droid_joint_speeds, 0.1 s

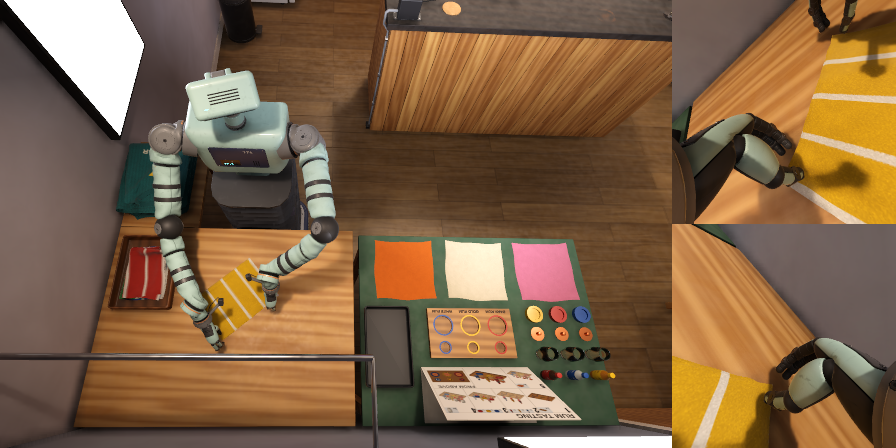R joints 56 15 -42 40 54 -41 23, 655 -87 30, 6 13 -99, 95 29 9, 27, tips 12 19 105, 18 59 105, 4 59 105. L joints 84 32 -111 84 74 -53 115, 503 89 29, -24 -10 -97, -96 -15 25, 28, tips 13 -19 105, 18 -59 105, 3 -60 105. Torso joints 316. Base. Camera 758 288 1495, -37 4 -93, -1 100 4

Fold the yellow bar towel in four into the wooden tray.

[0.27, -0.28, 0.00, -0.67, 0.04, 0.38, -0.32, 0.66, 0.000, 0.000, 0.000, 0.000, 0.000, 0.000, 0.000, 0.000, 0.000, -0.02, 0.04, 0.00, -0.08, -0.14, 0.05, -0.07, 0.66, 0.000, 0.000, 0.000, 0.000, 0.000, 0.000, 0.000, 0.000, 0.000, 0.000, 0.000, 0.000, 0.00]
